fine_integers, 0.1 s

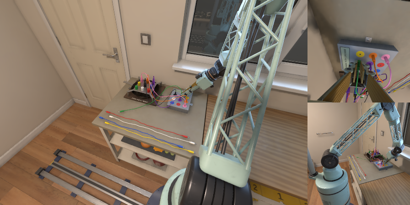R 577 -469 878, 45 36 -81, -60 80 2, 11. Base. Camera 48 166 1560, 60 -38 -71, -54 -84 0
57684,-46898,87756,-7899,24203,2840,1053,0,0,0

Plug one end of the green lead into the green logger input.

57750,-46807,86677,-7908,24288,2832,0,-3,-4,3
